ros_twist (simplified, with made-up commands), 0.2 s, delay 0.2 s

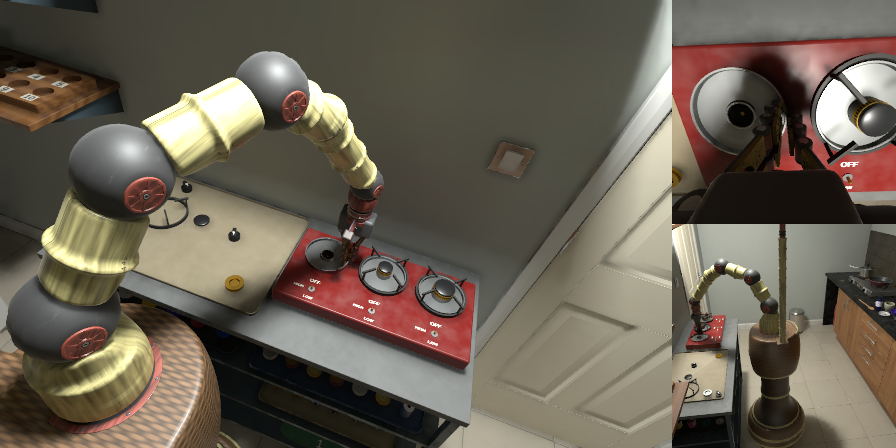R 591 -312 86, 1 0 -100, -4 -100 0, 5. Base. Camera -166 -377 912, 72 11 -68, 28 -95 14

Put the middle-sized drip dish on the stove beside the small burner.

twist: {linear: {x: 0.000, y: 0.000, z: 0.000}, angular: {x: 0.00, y: 0.00, z: 0.00}}
gripper: {position: 0.020}
cmd_vel: {linear: {x: 0.000, y: 0.000}, angular: {z: 0.00}}
